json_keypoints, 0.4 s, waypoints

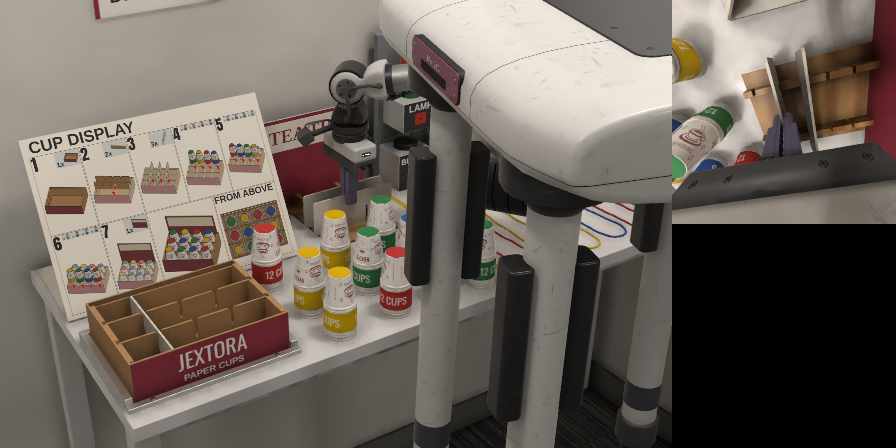R 719 111 66, 0 1 -100, 96 29 1, 2. Base. Camera -855 524 869, 86 -21 -47, -25 -97 -1
{"arm": {"points": [719.0, 110.3, 185.9, 709.0, 108.3, 65.8, 729.9, 114.7, 66.0]}, "base": [0.0, 0.0, 0.000]}

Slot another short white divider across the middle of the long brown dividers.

{"arm": {"points": [710.8, 118.5, 251.4, 701.7, 117.6, 131.4, 721.3, 121.9, 131.5]}, "base": [-0.1, 0.0, 0.000]}
